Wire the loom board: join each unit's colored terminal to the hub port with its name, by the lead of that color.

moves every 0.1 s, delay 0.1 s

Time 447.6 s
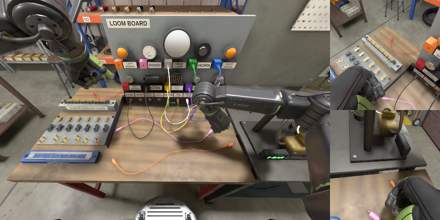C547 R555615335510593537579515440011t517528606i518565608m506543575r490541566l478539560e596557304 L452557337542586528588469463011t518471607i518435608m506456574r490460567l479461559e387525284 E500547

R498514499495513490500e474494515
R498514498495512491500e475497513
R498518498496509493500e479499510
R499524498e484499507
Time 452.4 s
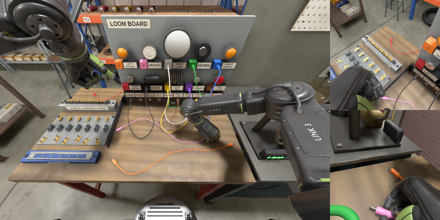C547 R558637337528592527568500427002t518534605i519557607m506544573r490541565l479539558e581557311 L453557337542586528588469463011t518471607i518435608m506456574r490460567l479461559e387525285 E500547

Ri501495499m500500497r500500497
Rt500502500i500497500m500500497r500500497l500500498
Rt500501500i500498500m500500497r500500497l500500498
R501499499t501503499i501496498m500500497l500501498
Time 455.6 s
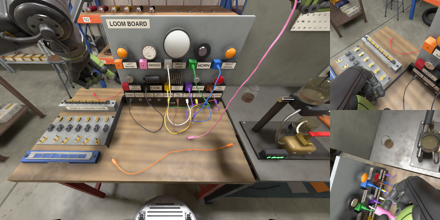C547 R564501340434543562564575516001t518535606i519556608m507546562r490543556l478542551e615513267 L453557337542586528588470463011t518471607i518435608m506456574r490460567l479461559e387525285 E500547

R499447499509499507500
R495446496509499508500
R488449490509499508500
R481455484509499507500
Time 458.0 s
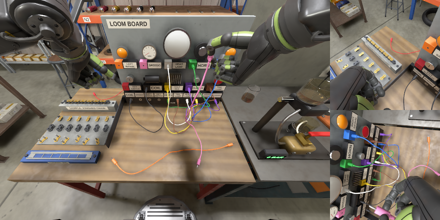C547 R522538327427533560550586514001t518535606i520556608m507546562r490543556l478542551e612518278 L453557337542586528588469463011t518471607i518435608m506456574r490460567l479461559e387525285 E500547

R478540507492500500500t501509496i500491494
R477541502492500500500t501511495i502490494
R478538492493500500500t501512494i502489493
R478536485494500500500t501511494e482501519
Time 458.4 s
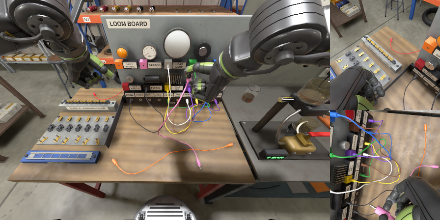C547 R513556329427540556550587503001t519535606i520556608m507546562r490543556l478542551e605520288 L453557337542586528588469463011t518471607i518435608m506456574r490460567l479461559e387525285 E500547

R477537497t501509495i498490493e477503522
R475538514499501500500t503507496i495493495
R472540518500502500500
R472539512t502509496
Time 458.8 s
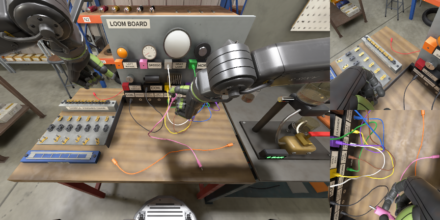C547 R502573330428542555550587499001t519535606i519556608m507546562r490543556l478542551e593523299 L453557337542586528588470463011t518471607i518435608m506456574r490460567l479461559e387525285 E500547

R482524504501501500500t501511495i502490494
R495507500t501512494i502489493
Rt501511495i502490494
R502498498t500506497i500494496
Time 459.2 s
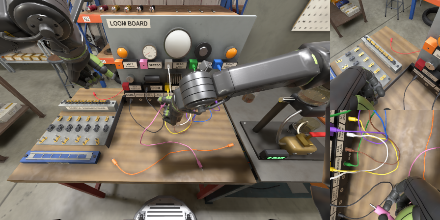C547 R496582332429542557550586499001t520535606i520556608m507546562r490543556l478542551e588526303 L453557337542586528588469463011t518471607i518435608m506456574r490460567l479461559e388525284 E500547

Ri500493496
hold
Ri501494496
R501499500
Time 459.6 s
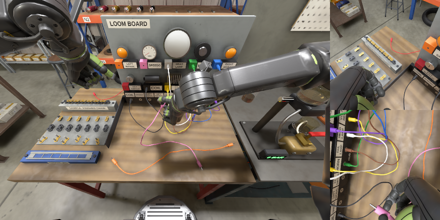C547 R496582332429542557550586499001t519535606i519556608m507546562r490543556l478542551e588526303 L453557337542586528588469463011t518471607i518435608m506456574r490460567l479461559e387525285 E500547

hold
hold
hold
R486516501
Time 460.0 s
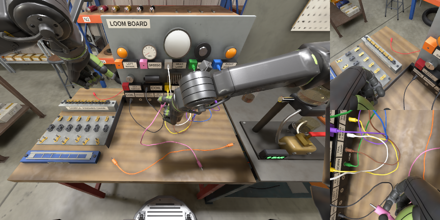C547 R496582333429542557550586499001t519535606i519556608m507546562r490543556l478542551e588526303 L453557337542586528588469463011t518471607i518435608m506456574r490460567l479461559e387525285 E500547

R472534503501501501500e465517521
R465541508501502501500t500507497i501493496e457520522
R465540512501502500500t501509496i502491495
R467539516501502500500t501510495i502490494
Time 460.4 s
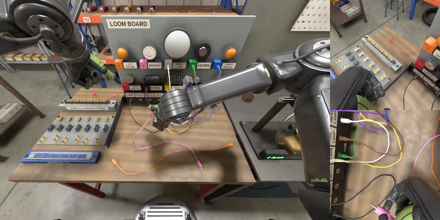C547 R483598337430541559550587499001t519535606i519556608m507546562r490543556l478542551e572534312 L453557337542586528588469463011t518471607i518435608m506456574r490460567l479461559e388525285 E500547

R468538518501502500500t501512494i503488493
R469536522502502500500t501513493i503487492
R470534526502502500500t501515492i503486491
R472530532501502500500
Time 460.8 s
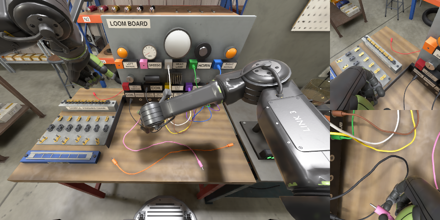C547 R468614347432540562550586500001t519535606i519556608m507546562r490543556l478542551e556547316 L453557337542586528588469463011t518471607i518435608m506456574r490460567l479461559e388525285 E500547

R475527537501502501500
R480521542502503501500e477538498
R486515543e482545496
R494509539501501500500e489539494
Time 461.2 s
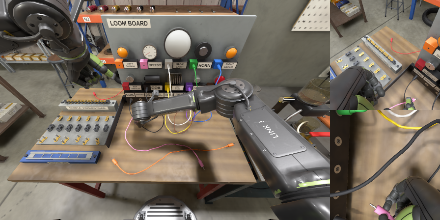C547 R459624364434538564550587499001t519535606i519556608m507546562r490543556l478542551e546562315 L453557337542586528588469463011t518471607i518435608m506456574r490460567l479461559e388525284 E500547

R499504535501501500500e489528494
R501502527e491522494
R502500519e492514496
R502499509t500513494i502487492e494508498
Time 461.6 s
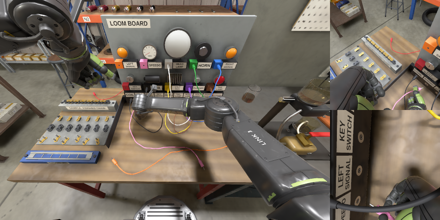C547 R458626376434538565550587499001t519535606i519556608m507546562r490543556l478542551e542572313 L453557337542586528588469463011t518471607i518435608m506456574r490460567l479461559e388525284 E500547

Rt500508497i502491495
Rt500506498i501493496
Rt500506497
hold
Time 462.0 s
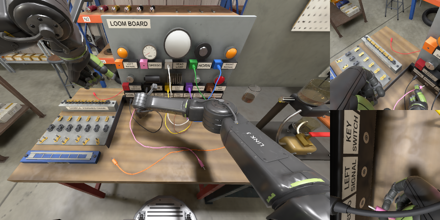C547 R458626377434538565550587500001t518535607i520556608m507546562r490543556l478542551e542573313 L453557337542586528588469463011t518471607i518435608m506456574r490460567l479461559e388525284 E500547

hold
R502498499500500500500
R502498498
hold
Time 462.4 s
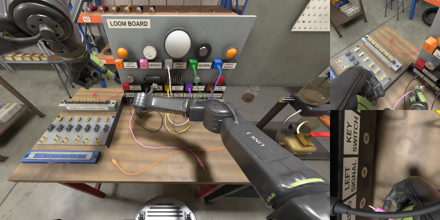C547 R458626376434538565550587499001t518535606i520556608m507546562r490543556l478542551e542572313 L453557337542586528588469463011t518471607i518435608m506456574r490460567l479461559e388525284 E500547

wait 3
R501499500
R501499502
R501499504
R501499504
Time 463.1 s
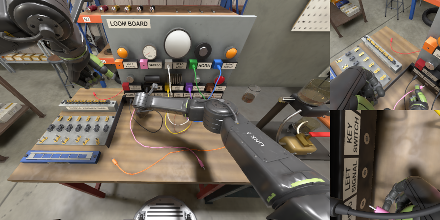C547 R458626377434538565550587500001t518535606i520556608m507546562r490543556l478542551e541572313 L453557337542586528588469463011t518471607i518435608m506456574r490460567l479461559e388525284 E500547

R501499504
R502498503
R502498503
R502498503
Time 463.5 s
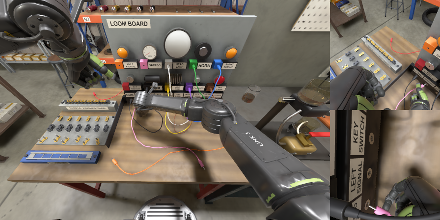C547 R458626379434538565550587499001t518535606i520556608m507546562r490543556l478542551e541572312 L453557337542586528588469463011t518471607i518435608m506456574r490460567l479461559e388525284 E500547

R503497501
R505496499
R506496498
R506495499
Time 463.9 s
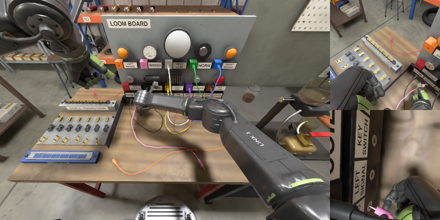C547 R459625380434538565550587499001t518535606i520556608m507546562r490543556l478542551e542572313 L453557337542586528588469463011t518471607i518435608m506456574r490460567l479461559e388525284 E500547

R506495499t502507497i501492495
R506495500t502509496i501490494
R505495501t502510495i501489493
R504496501t502512494i502488492
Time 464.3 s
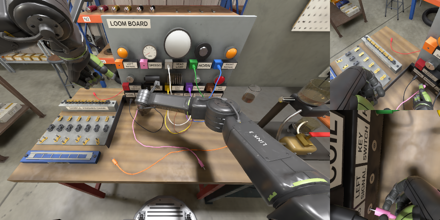C547 R461624380434538565550587499001t518535606i518556608m507546562r490543556l478542551e544571313 L453557337542586528588469463011t518471607i518435608m506456574r490460567l479461559e388525284 E500547

R503497502t502513493i503486491
Rt501516491i503484490
hold
hold
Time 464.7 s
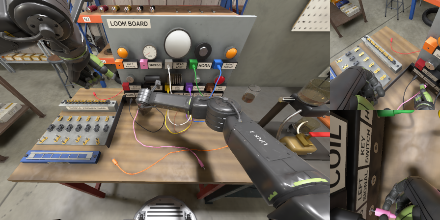C547 R461624380434538565550587499001t518535606i519557609m507546562r490543556l478542551e544571313 L453557337542586528588469463011t518471607i518435608m506456574r490460567l479461559e388525285 E500547

hold
hold
hold
hold
hold
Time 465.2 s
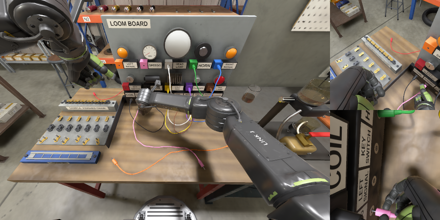C547 R461624380434538565550587499001t517535607i519557609m507546562r490543556l478542551e544571313 L453557337542586528588469463011t518471607i518435608m506456574r490460567l479461559e388525284 E500547

Rt502517490i503482488
R501498503t503518489i504481487
R501498507
R501498509t503519488
R502498509
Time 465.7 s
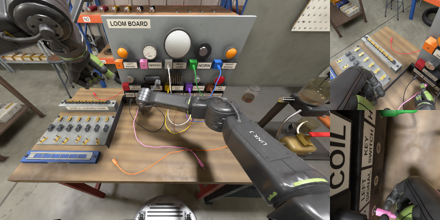C547 R461624382434538565549587499001t517536606i518557609m507546562r490543556l478542551e542571313 L453557337542586528588469463011t518471607i518435608m506456574r490460567l479461559e388525285 E500547

R502498509
R502498508
R502498509
R502498510
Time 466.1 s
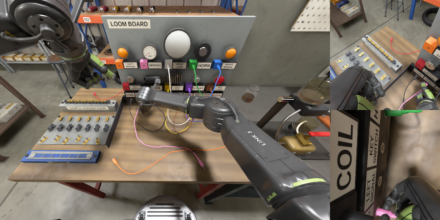C547 R461624384434538565549587499000t516536606i518557609m507546562r490543556l478542551e541571314 L453557337542586528588469463011t518471607i518435608m506456574r490460567l479461559e388525286 E500547

R502498510
R502498511
hold
hold
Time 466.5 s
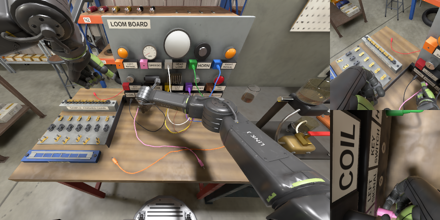C547 R461623385434538564549587499000t515536605i518558609m507546562r490543556l478542551e541571314 L453557337542586528588469463011t518471607i518435608m506456574r490460567l479461559e388525286 E500547

R503498505t505517491
R503498501t504513493i503484490m500499502r500499502l500500501
R502498500t503504498i501495495m500499506r500497503l501497503
Rt502495501i499505498m500498508r500498508l501498505
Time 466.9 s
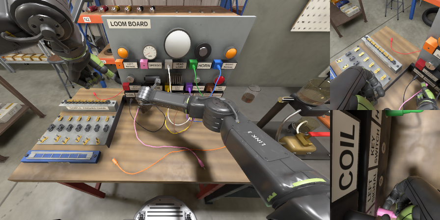C547 R461623384434538565549587499000t516536605i519558609m507545565r490542557l478541552e542571313 L453557337542586528588469463011t518471607i518435608m506456574r490460567l479461559e388525285 E500547

Rt502492502i499508499m500500506r500499505l501498507
Rt502492502i499508500m500500503r500500504
Rt501496500i500504500m500500502r500500504l500500503
Rm500499504r500500505
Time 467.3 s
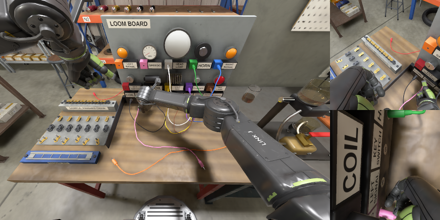C547 R461623384434538565550587500011t518528607i518566607m507544571r490540564l479539559e542571313 L453557337542586528588469463011t518471607i518435608m506456574r490460567l479461559e388525284 E500547

Ri500499500r500500505
Rr500500504
R500500498
Rm499501500r500501502
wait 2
R501499491t499500500r500501500 L500505495
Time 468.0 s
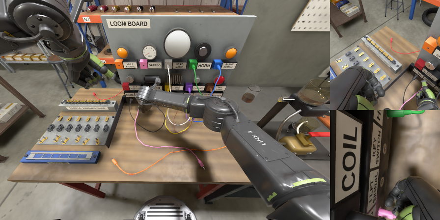C547 R461623384434538565550587499011t518528606i518565607m506544574r490540568l479539559e542571313 L453557337542586528588469463011t518471607i518435608m506456574r490460567l479461559e388525284 E500547

R502498483m500500501 L500512490
R504495475 L500520487500497501500
R506490468r500500499 L499526488499493502500
R508485461501498500500r500500498 L499531493499489503500e506504508
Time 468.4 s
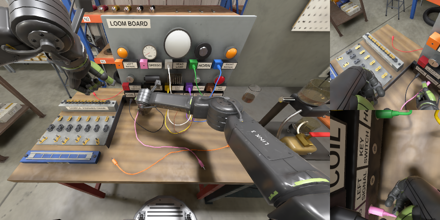C547 R462622376434538565550587499011t517528606i518565607m506544574r490541568l479539559e549570314 L453564333541587529589470465011t518471607i518435608m506456574r490460567l479461559e387528284 E500547

R510481458501495499500 L500534498499485504500e511497511
R512475457502490498500r500499499 L500536497498483504500e516495514
R513469459503487498500 L499535493498482505500e518491514
R516465464504485498500 L499533488498482505500e520487513
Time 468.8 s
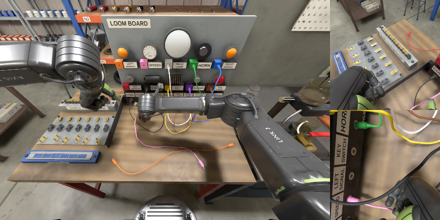C547 R466613358428538559551586507011t517528606i518565608m506544574r490540566l479539559e561565315 L451579332528589535596475487011t518471607i518435608m506456574r490460567l479461559e392526290 E500547

R519463468504485497500 L499531485498482504500e521492515
R524462472504485497500 L500530483498483504500e521498517
R529462477503486497500 L500529482498483505500e524497517
R534463482503487498500 L500528481498482505500e525501518
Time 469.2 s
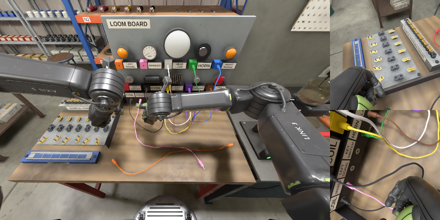C547 R475599344419538544551583523011t517528606i518565608m506544574r490540566l479539559e576555313 L449594326513592538597481513011t518471607i518435608m506456574r490460567l479461559e402523297 E500547

R538464486503488498500 L501526480499482505500e521507518
R541466489503489498500 L501525478498482504500e520513517
R543468491502490498500 L500525476498482504500
R544471494502492498500 L500523475498482504500
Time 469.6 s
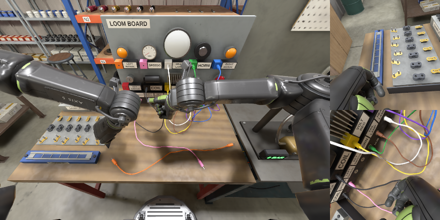C547 R491584338414539532549580534011t517528606i518565608m506544574r490540566l479539559e595546304 L448605317496593537591489539011t518471607i518435608m506456574r490460567l479461559e410527304 E500547

R545473495502492498500 L500524473498482505500
R546475496502493499500 L500523472498483505500
R547476498502493499500 L500521472498483504500
R548477499502494498500 L500520476499484503500
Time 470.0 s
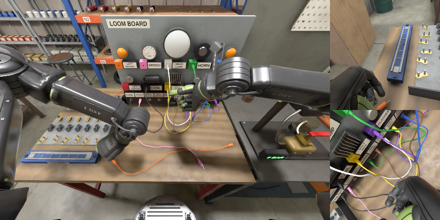C547 R510573336411540523546578541011t517528606i518565608m506544574r490540566l479539559e613544289 L448616305480593532579496561011t518471607i518435608m506456574r490460567l479461559e417536309 E500547

R548478500502494498500 L500521480499486503500
R548480500501495499500e523499463 L499524486499492502500
R547481500501495499500 L499526492e503524504
R545482501501495498500 L499522496e501521503
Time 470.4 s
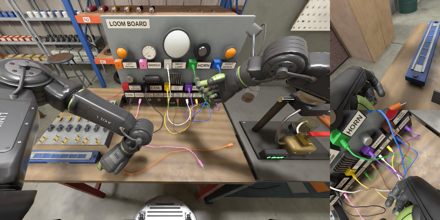C547 R531564336410541517544577547011t517528606i518565608m506544574r490540566l479539559e624545272 L447625298471592527568500573011t518471607i518435608m506456574r490460567l479461559e419545312 E500547

R541484501501496498500 L499516498
R535486501 L499508500
R529492500
R522491500 L499499499
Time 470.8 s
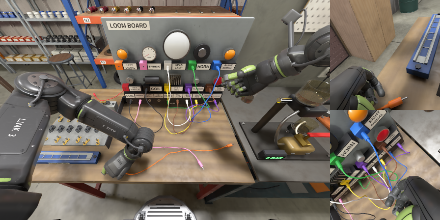C547 R548559337410542513543576549011t517528606i518565608m506544574r490540566l479539559e628546263 L447633298471592527568500573011t518471607i518435608m506456574r490460567l479461559e420551313 E500547

R516493500
R507496499
R501498499
hold
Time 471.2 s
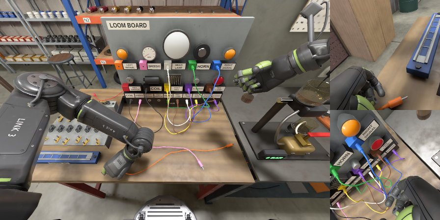C547 R554557337410542513543576550011t517528606i518565608m506544574r490540566l479539559e629547261 L447633298471592527568500573011t518471607i518435608m506456574r490460567l479461559e420550313 E500547

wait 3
R498498499 L498500499
R497498500
hold
hold
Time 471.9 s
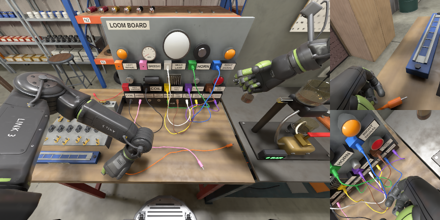C547 R554557338410542513543576550011t517528606i518565608m506544574r490540566l479539559e629547262 L447633298471592527568500573011t518471607i518435608m506456574r490460567l479461559e419551313 E500547

L499499499
hold
R499499498 L497500500
L495501500500499500500
L494501501
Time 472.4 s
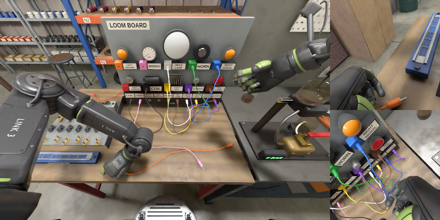C547 R554557338410542513543576549011t517528606i518565608m506544574r490540566l479539559e629547261 L446633298471592527568500574011t518471607i518435608m506456574r490460567l479461559e418551312 E500547

L494501501
R499499499 L494501501
L494501500
L496503500
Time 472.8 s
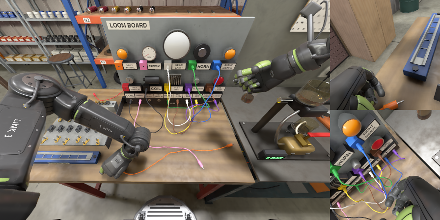C547 R554557338410542513543576549011t517528606i518565608m506544574r490540566l479539559e629547261 L444634298471592526567500574011t518471607i518435608m506456574r490460567l479461559e417551312 E500547

L498504499
L499505499
L500505499
L500505499
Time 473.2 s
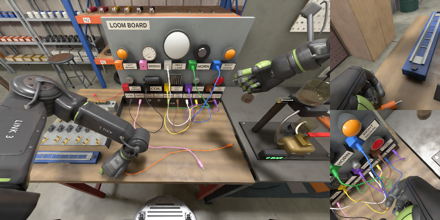C547 R554557338410542513543576549011t517528606i518565608m506544574r490540566l479539559e629547261 L443636298471592526568500574011t518471607i518435608m506456574r490460567l479461559e417552312 E500547

L499504499
L499504499
L499505499
L499505499
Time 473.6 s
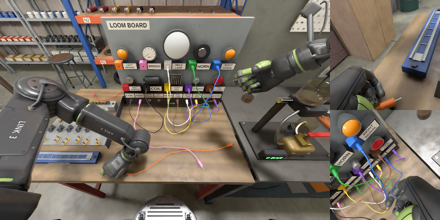C547 R554557338410542513543576549011t517528606i518565608m506544574r490540566l479539559e629547261 L443638299471592527568500574011t518471606i518435608m506456574r490460567l479461559e417554312 E500547

L499499499
hold
hold
hold
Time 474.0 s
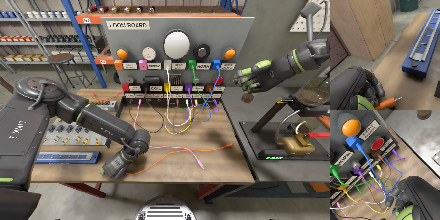C547 R554557338410542513543576549011t517528606i518565608m506544574r490540566l479539559e629547261 L443638298471592526568500574011t518471606i518435608m506456574r490460567l479461559e417553312 E500547

hold
hold
Lt500495500i501505500
hold
Li501505500
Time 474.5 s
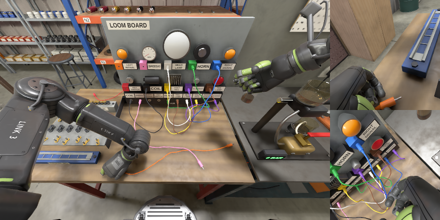C547 R554557338410542513543576549011t517528606i518565608m506544574r490540566l479539559e629547261 L443638298471592527568500574005t518467607i518439608m506456574r490460567l479461559e417553312 E500547

L499500500i500505500
Lt500499500i500505500
L499500499t500501500i500501500
Lt500500499i500502499m500501499r500500499
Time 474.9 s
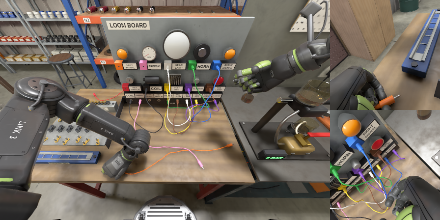C547 R554557338410542513543576550011t517528606i518565608m506544574r490540566l479539559e629547261 L443638299471592527568500574003t518467607i518442608m506456574r490460567l479461559e417553312 E500547

Lt500497498i500503498m500500497r500500497l500500498
hold
Lt500498499m500500497r500500497l501500497
L499500499m500500497r500500497
Lm500500497r500500497l500500498
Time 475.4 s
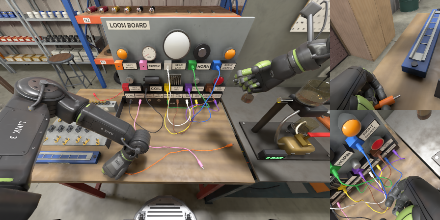C547 R554557338410542513543576549011t517528606i518565608m506544574r490540566l479539559e629547261 L443638299471592527568500574002t518466606i518443607m506456569r490460562l479461556e417554312 E500547

Lm500500497l500499498
L499498499t500497499i501504499r500499498
L500491500t500493497i501507497m500500498r500499498l500499499
L501482503m500499497r500499498l500499498
L503474507500500499500t501493497i501507497m500500497r500499497
